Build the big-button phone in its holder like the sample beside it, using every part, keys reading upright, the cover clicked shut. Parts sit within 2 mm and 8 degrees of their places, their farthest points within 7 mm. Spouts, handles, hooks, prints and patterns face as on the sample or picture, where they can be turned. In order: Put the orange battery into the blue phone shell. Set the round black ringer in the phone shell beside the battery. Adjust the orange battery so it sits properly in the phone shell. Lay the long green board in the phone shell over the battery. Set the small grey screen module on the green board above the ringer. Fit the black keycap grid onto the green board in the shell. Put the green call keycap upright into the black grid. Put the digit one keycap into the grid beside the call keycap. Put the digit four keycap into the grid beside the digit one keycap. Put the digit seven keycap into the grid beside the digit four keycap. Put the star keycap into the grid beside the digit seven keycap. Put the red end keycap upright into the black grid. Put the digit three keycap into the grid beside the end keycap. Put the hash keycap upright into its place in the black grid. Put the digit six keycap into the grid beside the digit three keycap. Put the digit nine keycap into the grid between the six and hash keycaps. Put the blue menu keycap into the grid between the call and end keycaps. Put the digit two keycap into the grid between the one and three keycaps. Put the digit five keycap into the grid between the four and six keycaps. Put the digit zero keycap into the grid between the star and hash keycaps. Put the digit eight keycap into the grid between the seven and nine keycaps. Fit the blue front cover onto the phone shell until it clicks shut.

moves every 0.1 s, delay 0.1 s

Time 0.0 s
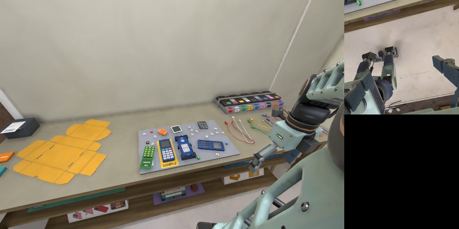C534 R587599318500600501597499524138e531503256

hold
R494498505
R485496513499498500500
R473495524499497500500
R462495534499496500500
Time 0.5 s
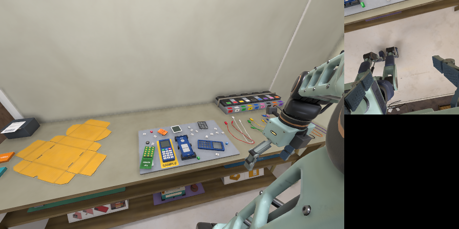C534 R584598321500600500597500525138e531503256

R454495540500495500500
R452496541500495501500
R452497541500495501500
R452497542501494501500
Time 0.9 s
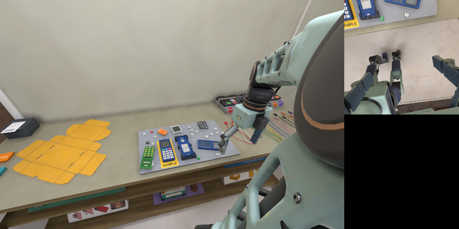C534 R563596340501600499595500532138e530503262

R452498542501494501500
R452498542501495501500
R453498542501495500500
R454499540501495500500
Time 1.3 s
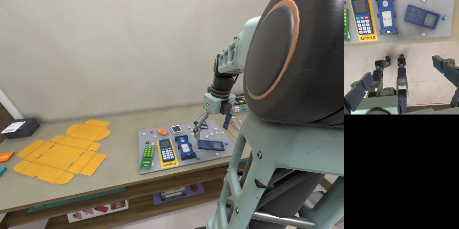C534 R542595358501600499592500540138e528503274

R463500532501496501500
R477500521501497501500
R489499510
R496499503
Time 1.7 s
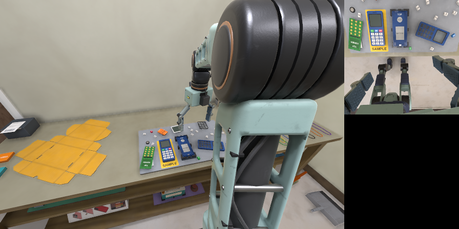C534 R529594371501600499589500545138e524505286

hold
R501500500
hold
hold
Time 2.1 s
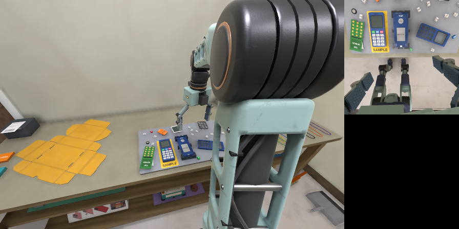C534 R528594371500600500589500545138e524505286

R495506507500504500500
R488514516500509500478
R480523526500514499500
R475528533500518499460
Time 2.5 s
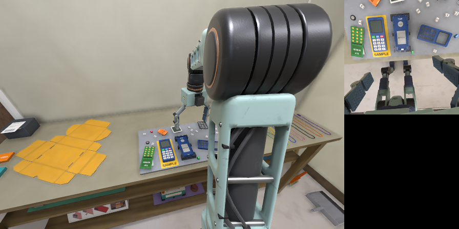C534 R525598376500600500593500537136e522506290

R471532536500520500462
R471533538501521500460
R471533538501522500466
R471533538501522500500
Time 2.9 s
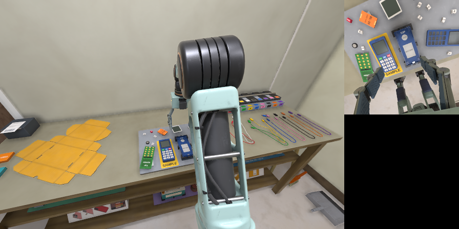C534 R513612392501600499600499507085e515514307

R471533538501521500500
R472532538502521500500
R471533538502521500500
R471533538502521500500
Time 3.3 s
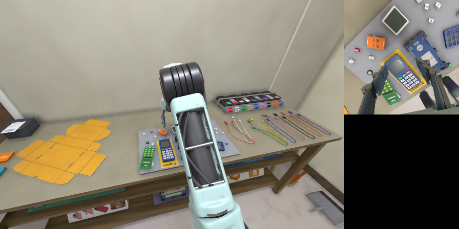C534 R500626409501600499597499474073e507528324

R472532536501520501500
R474530534501519501500
R482525526501514500500
R489517515502508500500
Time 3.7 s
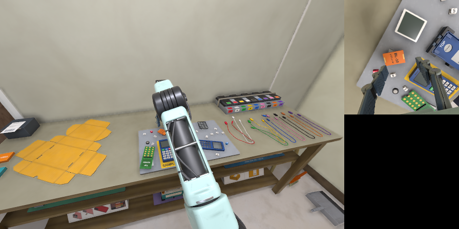C534 R489640424501600499585499448073e500549338

R495507507502504501500
hold
hold
hold
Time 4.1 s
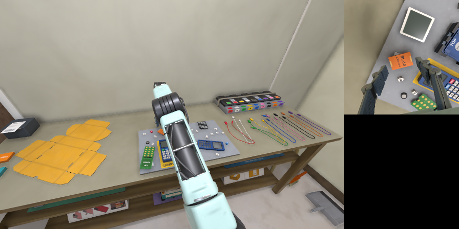C534 R487643427500600500582500443073e499556342

hold
B504496500
B511488500
B519480500
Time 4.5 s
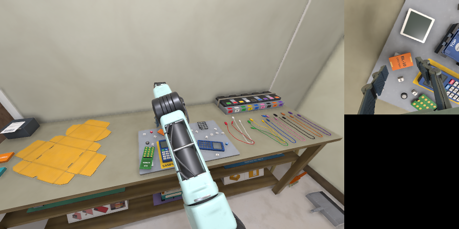C534 R487642427500600501582500443073e499555341

B525474500
B528471501
B530469501
B529470500
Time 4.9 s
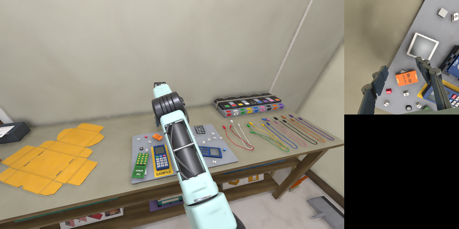C534 R487642427500600501582500443073e498555339

B525474500
B520479500
B513486500
B506494500
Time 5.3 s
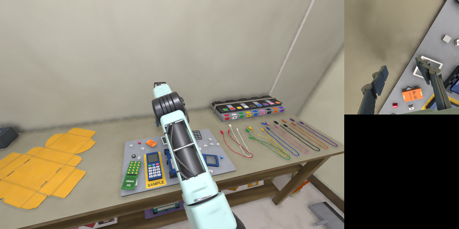C534 R487643427500600500582500443073e498555340

hold
hold
hold
hold
